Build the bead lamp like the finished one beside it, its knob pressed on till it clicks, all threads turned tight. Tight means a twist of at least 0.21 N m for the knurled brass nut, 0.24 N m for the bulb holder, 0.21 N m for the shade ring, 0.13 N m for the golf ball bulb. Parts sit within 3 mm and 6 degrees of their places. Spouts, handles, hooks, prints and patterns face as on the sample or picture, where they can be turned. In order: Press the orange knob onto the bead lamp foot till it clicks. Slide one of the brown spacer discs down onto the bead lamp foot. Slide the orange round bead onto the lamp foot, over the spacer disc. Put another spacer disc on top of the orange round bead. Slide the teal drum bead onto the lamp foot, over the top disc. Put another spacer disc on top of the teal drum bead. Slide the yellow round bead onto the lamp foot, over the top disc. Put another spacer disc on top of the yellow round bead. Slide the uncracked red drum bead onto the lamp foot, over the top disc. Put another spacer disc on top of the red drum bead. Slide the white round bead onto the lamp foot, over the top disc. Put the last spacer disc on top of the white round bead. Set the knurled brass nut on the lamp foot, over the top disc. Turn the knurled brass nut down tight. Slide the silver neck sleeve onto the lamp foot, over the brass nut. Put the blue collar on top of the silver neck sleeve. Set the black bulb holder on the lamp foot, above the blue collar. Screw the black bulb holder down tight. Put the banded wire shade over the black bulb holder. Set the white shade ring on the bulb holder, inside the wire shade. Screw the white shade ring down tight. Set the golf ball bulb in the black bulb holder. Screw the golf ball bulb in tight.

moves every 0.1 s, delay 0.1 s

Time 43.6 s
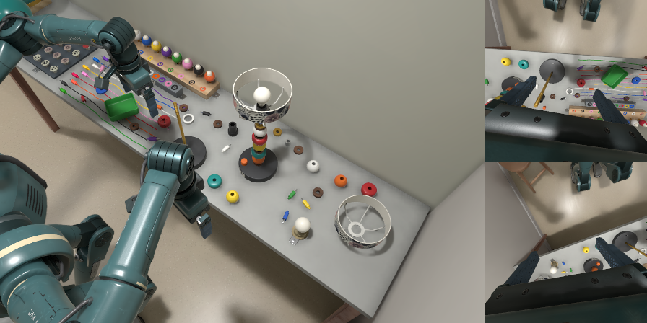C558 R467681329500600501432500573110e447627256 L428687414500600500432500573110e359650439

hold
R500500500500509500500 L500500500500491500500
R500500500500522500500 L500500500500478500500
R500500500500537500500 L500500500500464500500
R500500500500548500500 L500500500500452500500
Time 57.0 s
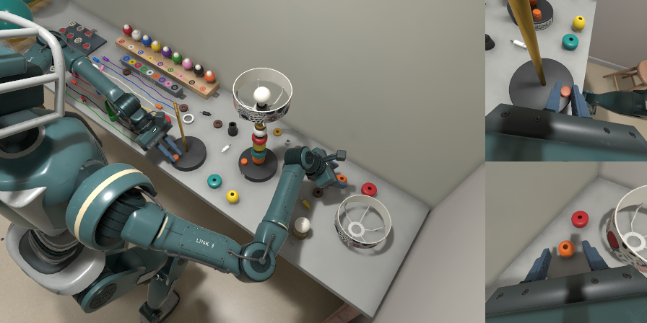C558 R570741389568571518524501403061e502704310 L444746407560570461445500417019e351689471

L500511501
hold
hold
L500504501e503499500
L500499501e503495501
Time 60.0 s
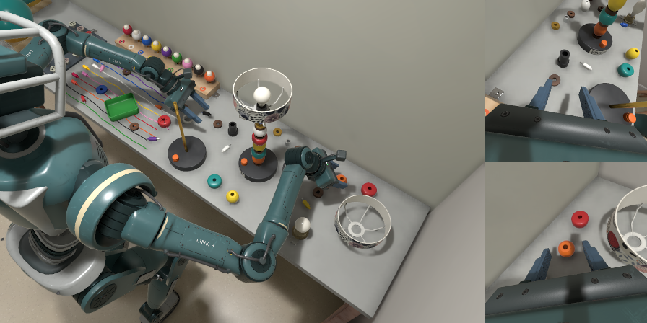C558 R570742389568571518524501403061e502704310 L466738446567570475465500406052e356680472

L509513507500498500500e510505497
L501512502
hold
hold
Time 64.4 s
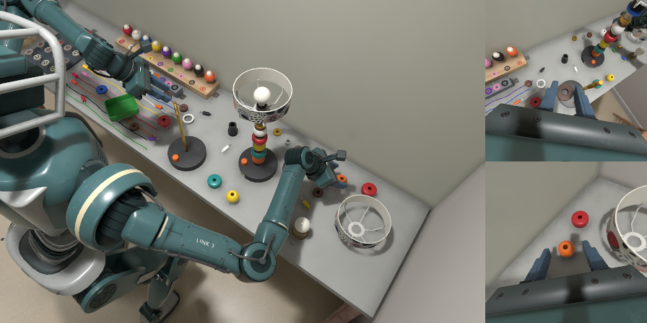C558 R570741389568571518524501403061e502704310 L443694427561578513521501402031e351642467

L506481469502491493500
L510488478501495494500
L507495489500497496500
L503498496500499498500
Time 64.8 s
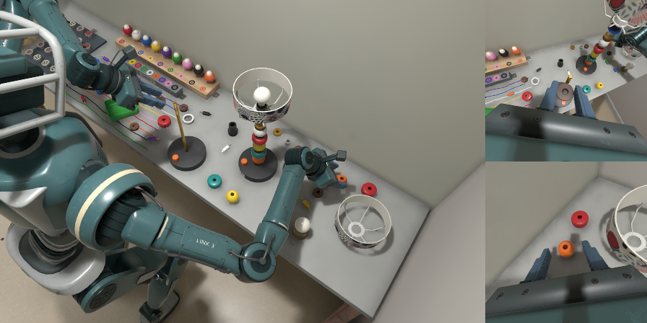C558 R570742389568571518524501403061e502704310 L442685415565573524533501406031e362632460

hold
hold
L509500504
L517500507
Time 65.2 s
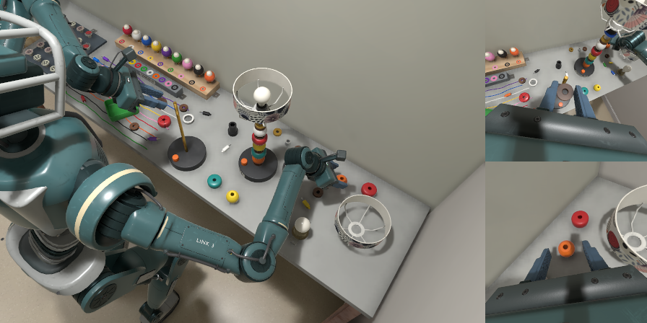C558 R570742389568571518524501403061e502704310 L444684413566571525535500406031e363631459

L521501508
L519502507e508502498
L512505504
L504507502
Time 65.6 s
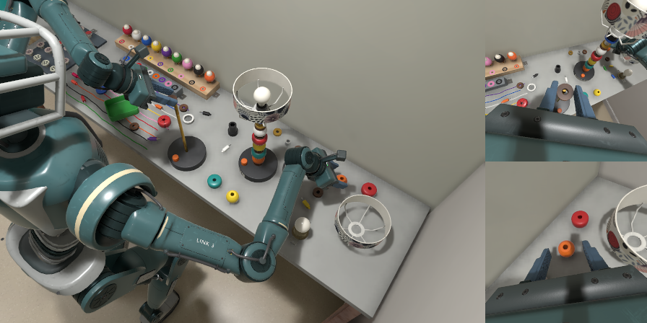C558 R570742389568571518524501403061e502704310 L451685416566571525535500406031e366633459

L500509501
L500508500
hold
hold
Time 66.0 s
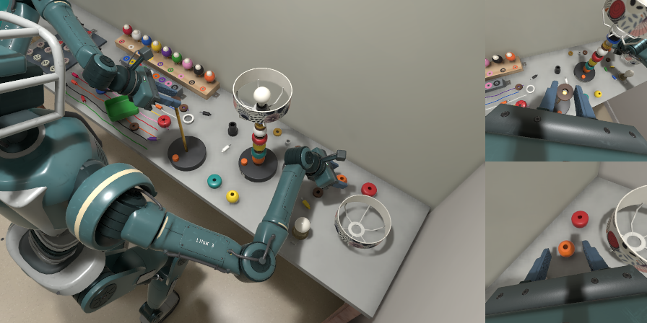C558 R570741389568571518524501403061e502704310 L452687417566571525535500406031e367634459

hold
hold
hold
R504508502 L500511500
R508516504 L500524500
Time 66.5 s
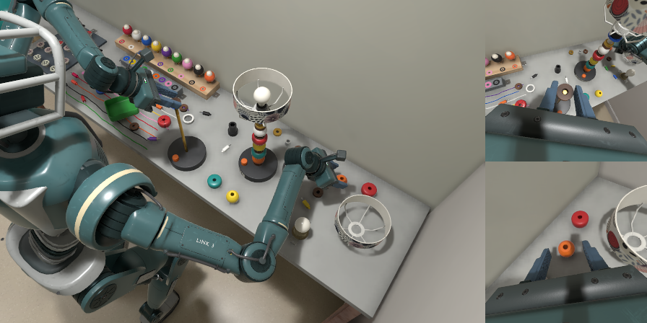C558 R570742389568571518524501403061e502704310 L452688417566571525535500406031e368634459

R510520504 L501539500
R509519504500500499500 L501546500e516522503
R506517502 L501552500e518526503
R504514501500500500472 L501553500e518531503
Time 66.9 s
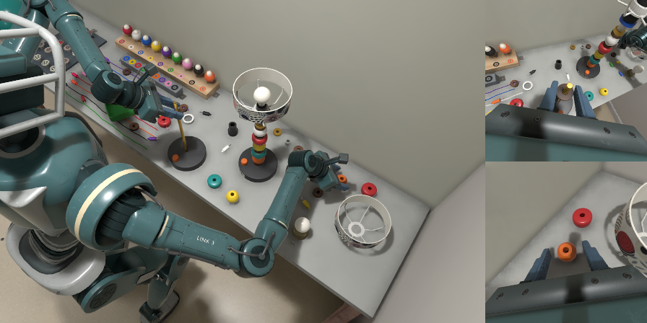C558 R573749391569571518524501403061e501707314 L452702417566571525535500406031e372642461

R502508500 L501555500e518536503
L501555500e516538502
L501554501e514540500
L501551500e512538499
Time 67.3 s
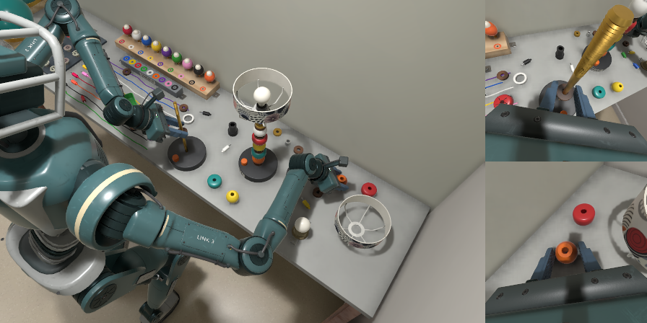C558 R574752391569571518525501403042e501708315 L452725417566571525535500406031e380656462

L500542500e509530498
L500533500
L500524500
L500516501500500500516
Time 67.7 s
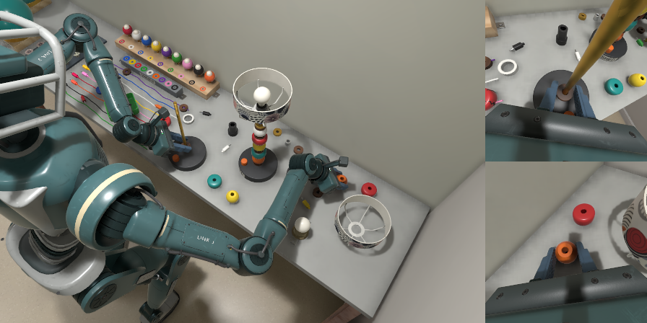C558 R574752391569571518524501403039e501708315 L452743417566571525535500406031e383669461

L499508500
hold
L500500500
hold
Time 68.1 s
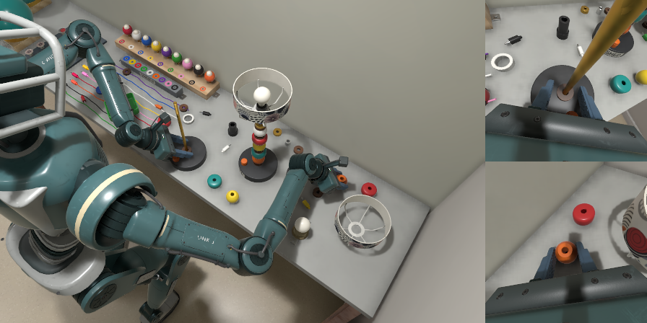C558 R574752391569571518525501403039e501708315 L452747417566571525534500406047e384673461

hold
hold
R500488500 L490495496
R498475499 L479491493
R489463493500497503500e504493496 L467485494500500501500e490489506
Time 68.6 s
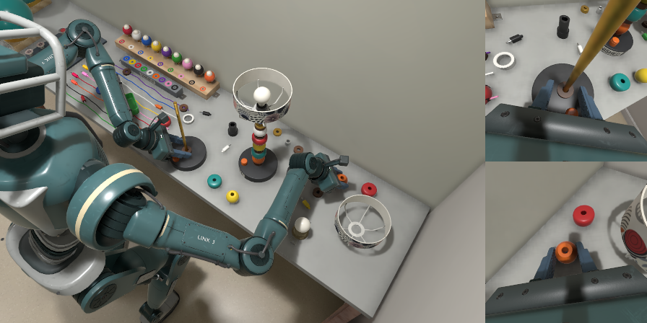C558 R574751391568571518525501403039e501708315 L451747416566571525535500406047e383673462

R479459486499493505500e505474471 L462481501e482483510
R471457480498490507500 L469479519500500502500e466476516
R468458476497490508500 L480481538499500503500e451469519
R465461478497490509500 L491483550499500504500e447464515
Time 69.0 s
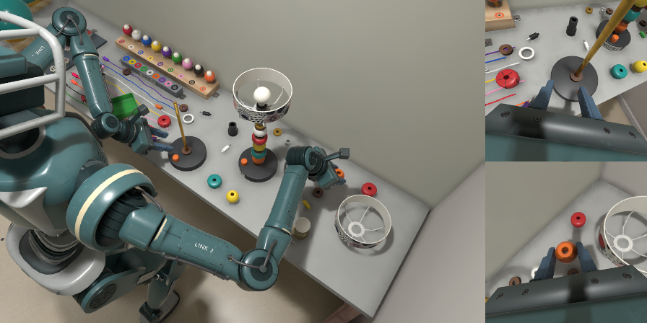C558 R565732385561575523534501406039e503698304 L437738420565572524534501406047e375666466

R464462477496490509500 L497485553499500504500e445475512
R461462479496490509500 L500486554499501504500e447485508
R459463481496491508500 L500486554499501503500e451491505
R456465485496493507500 L499486553499500503500e460492501
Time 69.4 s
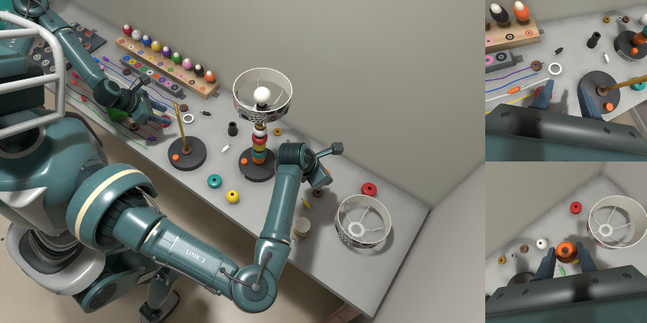C558 R550716376549583527547501412039e501681291 L435732442561576523533501406047e352656471

R454466489497495507500 L499486553499500502500
R451469493497496506500 L499486554e470495498
R449472497497498506500 L497485553e473497498
R447476502497500505500 L492483549502499496500e468505498
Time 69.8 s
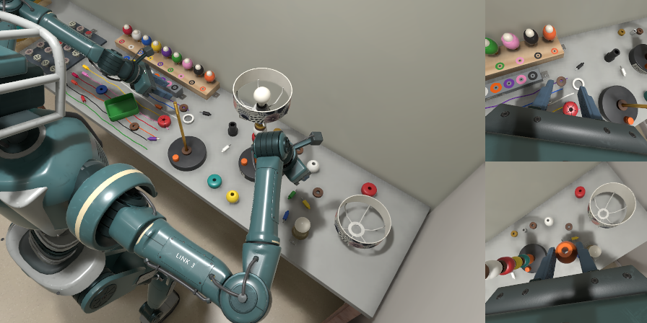C558 R533704371541587526553501415039e498669284 L435727462559578522534500406047e337653471

R447479506498501504500 L488481544504498493500e464512497
R446482511498503503500e521532544 L488485534503496493500e471510496
R447484514498504502500e521517552 L492487523502496495500e482503496
R454487515499505501500e517494544 L496493512501497498500e492501498
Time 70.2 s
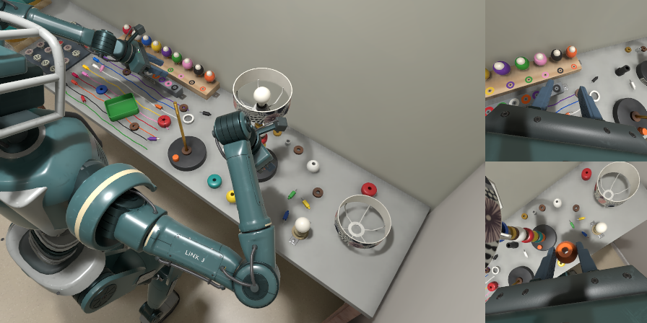C558 R508694374537590523551501414039e503679294 L430719481565571526537501407047e324655470

R461491514500505501500e512478532
R463493513500504501500e509470529
R459492517500504500500e508465537 L500500500e501499500
R455491520501505499500e505460548 Le500500499
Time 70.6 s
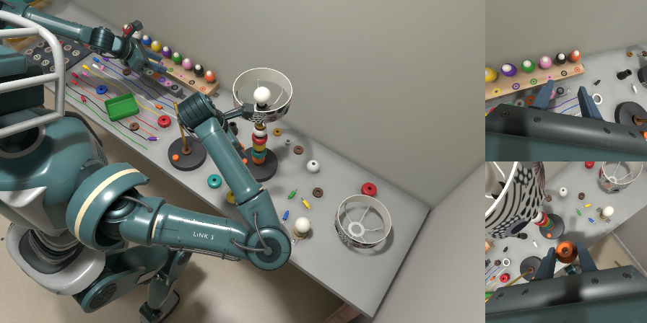C558 R493690379537591520546501411039e509673310 L430718483565571528539501408047e322655469

R452491523501505497500e500457557
R451491525502505496500e492452561
R452492527503504494500e482447561
R453493530503504492500e470442560
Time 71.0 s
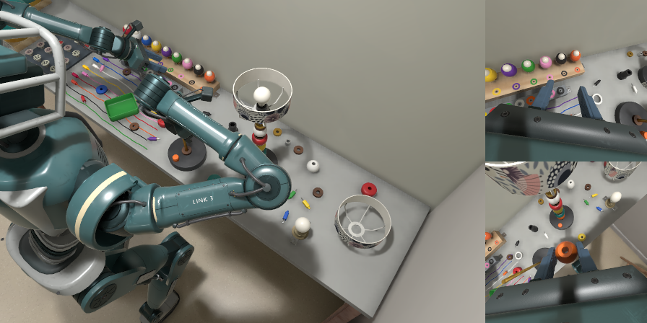C558 R470687389543588519540500408039e509655333 L430718483565571528539501408047e322655469

R455494533504503491500e458440556
R457495535505503489500e447441550
R459496535506502488500e437445543
R462497535505501488500e431452534
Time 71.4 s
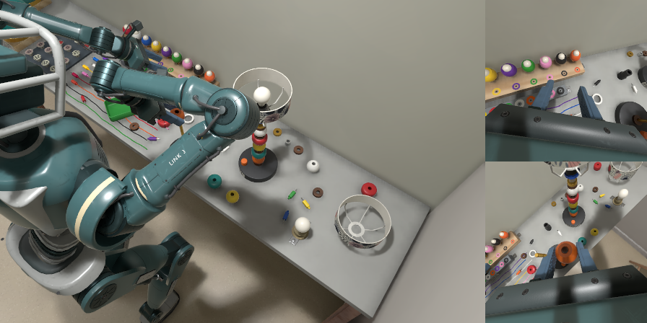C558 R454685400554582520536499407039e492630357 L430718483565571528539501408047e322655469

R470497529504500490500e440464522
R479498521503500493500e454477513
R489499511502500497500e476489505
Re492496501
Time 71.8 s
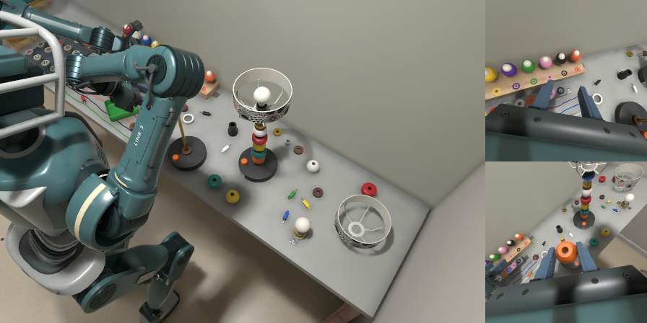C558 R441684412567571524534499406039e467614367 L429718483565571528539501408047e322655469

hold
R500500500
R500500500
R508500503
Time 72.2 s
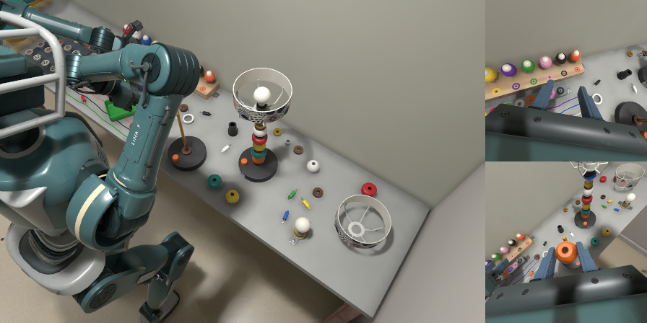C558 R440684413567571524534500406039e465613368 L430718483565571528539501408047e322655469

R517500507
R523501509
R522501509
R515504506
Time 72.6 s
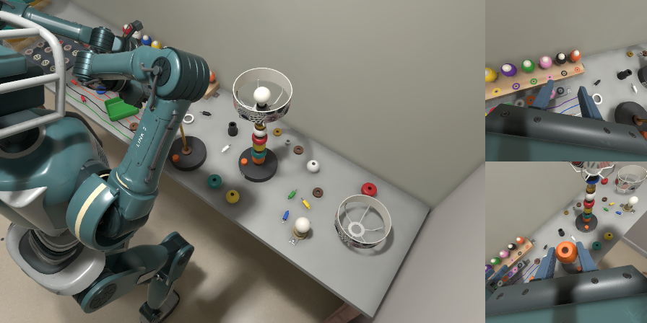C558 R447685416566571524534500406039e469615366 L430718483565571528539501408047e322655469

R507507503
R502509501
R500508500
R500505500
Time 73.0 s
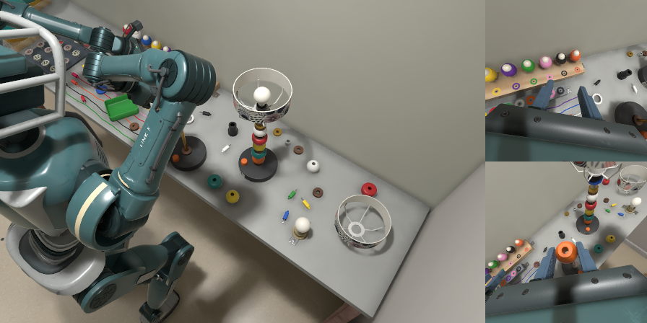C558 R450687417566571524534500406039e472616366 L429718483565571528539501408047e322655469

hold
hold
hold
R500511500
R500523500
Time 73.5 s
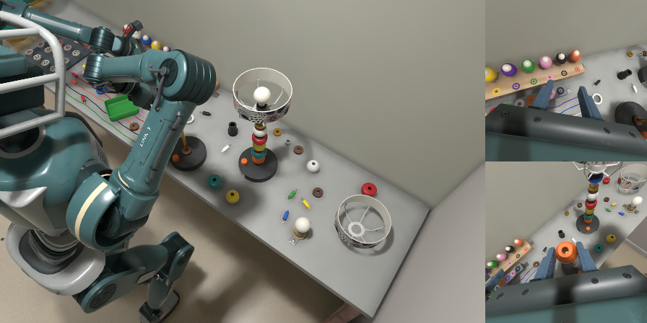C558 R450688417566571524534500406039e472617367 L429718483565571528539501408047e322655469

R500536500
R500544500
R500550500
R500552501
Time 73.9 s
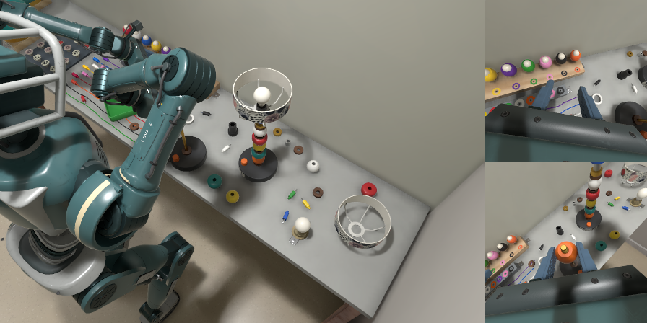C558 R450702417566571524534500406039e471622374 L429718483565571528539501408047e322655469

R500552500e491526527
R500552500
R500550500
R500549500e497539522
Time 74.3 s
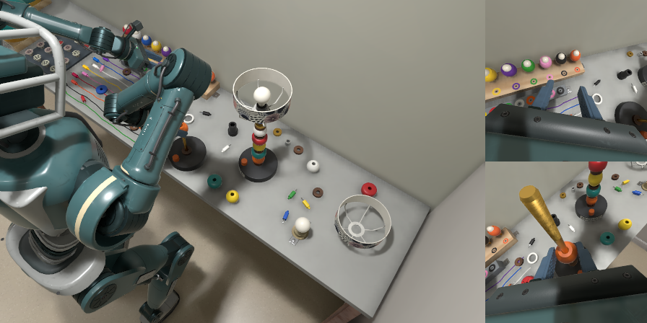C558 R450724417566571524534500406039e468634386 L429718483565571528539501408047e322655469

R500541500e504541516
R500531500e508539510
R500521500e509529505
R500515500500499500516e505521503
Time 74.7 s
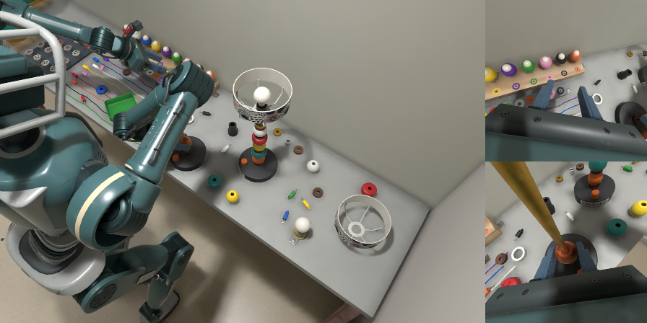C558 R449741417565572524534500406039e468650393 L430718483565571528539501408047e322655469

R500508500e503511501
hold
hold
R500500499
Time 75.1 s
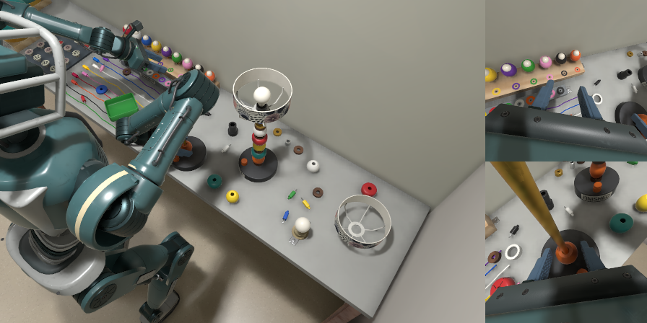C558 R449745417565572525535500406055e470655394 L429718483565571528539501408047e322655469

hold
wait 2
R490496497
R479490493500501500500
R469482487501502500500
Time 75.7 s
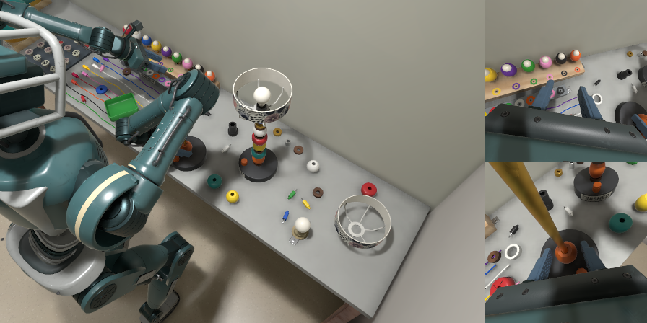C558 R448744416565572524535500406055e469655394 L430718483565571528539501408047e322655469

R469475483501504501500
R484465478500509502500
R503457476499514502500e511468485
R518454476499516503500e513449473
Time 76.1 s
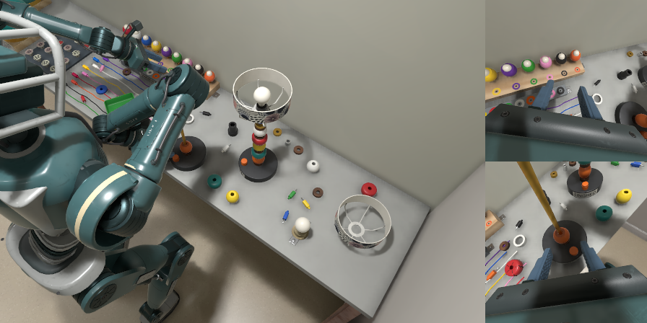C558 R437734409565573521529501404055e465652395 L429718483565571528539501408047e322655469

R524456477499517503500e517447465
R529458477500517503500e520452457
R533462477500516503500e522459452
R537466476500514501500
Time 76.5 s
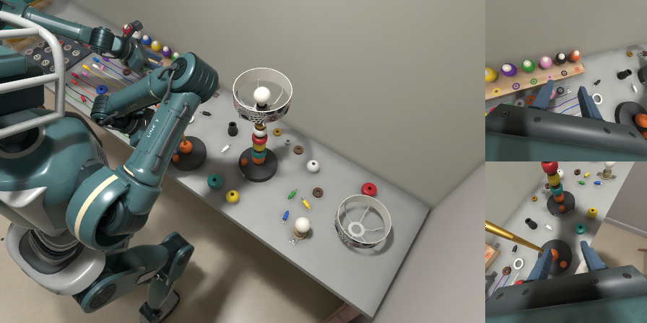C558 R447716399566575504505501400055e472632381 L429718483565571528539501408047e322655469

R540472474499513500500
R545480474499510499500
R548487474499507498500
R549495474499504496500
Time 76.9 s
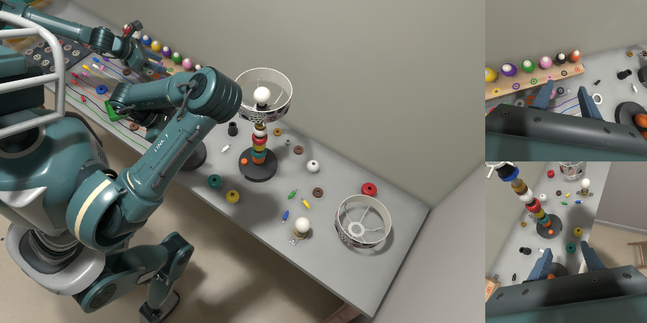C558 R464704389565576492487501401055e485624360 L429718483565571528539501408047e322655469

R549503475499502494500e523507457
R550510477499499494500e522514459
R549515478499497493500e524523459
R549519480498495493500e522527461
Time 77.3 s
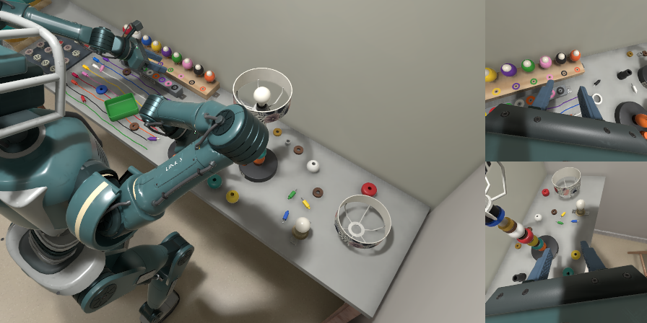C558 R485704379569571489484501401055e496627340 L429718483565571528539501408047e322655469

R549522482498494493500e520533459
R548523484499493494500e520544452
R548524485500492494500e515554446
R549525489500492495500e508555443
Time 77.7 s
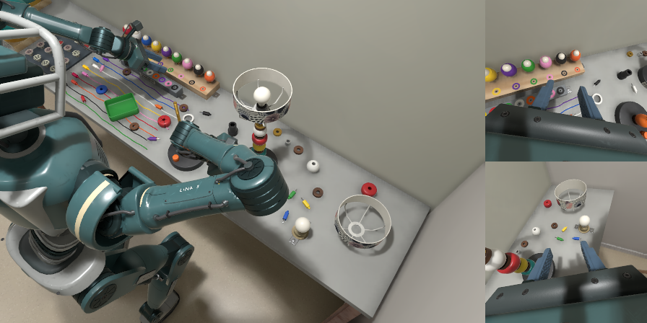C558 R505712372576565494492500400055e505642322 L429718483565571528539501408047e322655469

R549526493500491497500e498552448
R549525498500491498500e494542455
R550525504500490500500e492534468
R548526512499489502500e496522483
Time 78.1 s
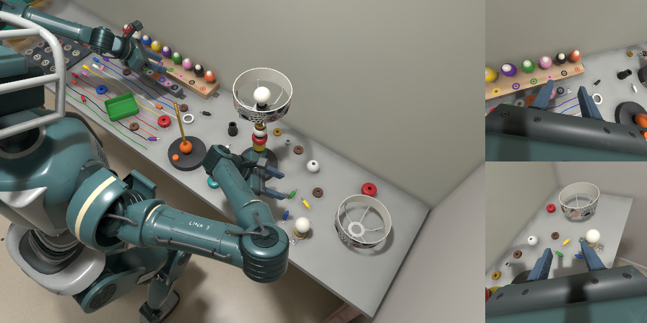C558 R523721369578562502501501400055e506663300 L429718483565571528539501408047e322655469

R546526520499487505500e500515496
R541525524499487507500e504509507
R535526524499489507500
R522525518500492504500
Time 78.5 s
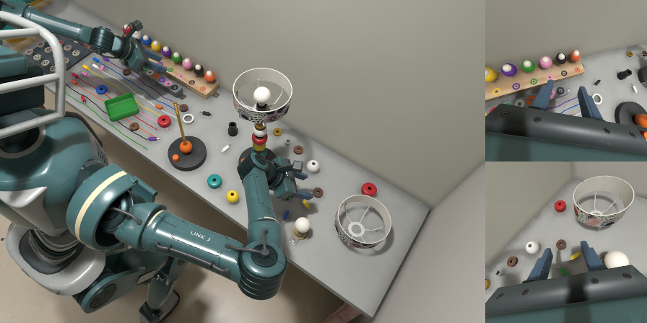C558 R544733376573567514519500402055e505669297 L429718483565571528539501408047e322655469

R510521510
R502513503
hold
hold
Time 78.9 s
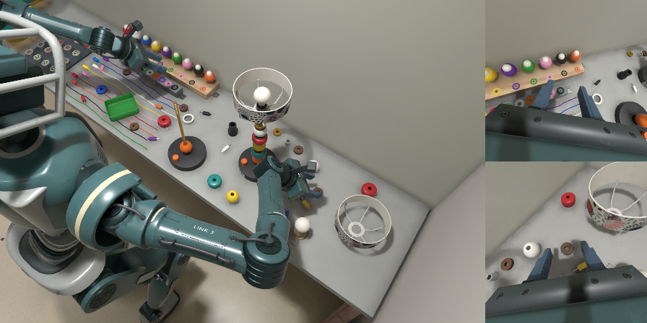C558 R549741381569570518525501403055e507671302 L429718483565571528539501408047e322655469

R500500501
R501502501500500501500
R505508503
R510515505
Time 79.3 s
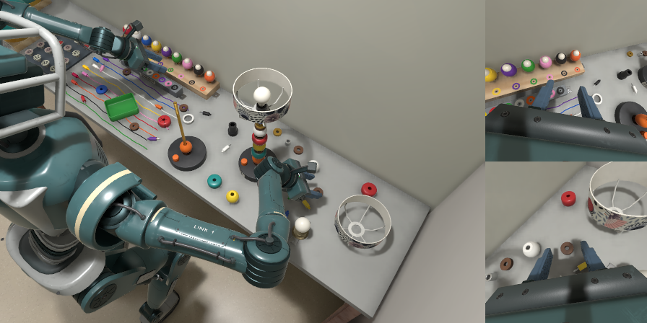C558 R550742381569570519525501403055e507671302 L429718483565571528539501408047e322655469

R512520505
R511521504
R508519502e502508509
R505515501e501507505
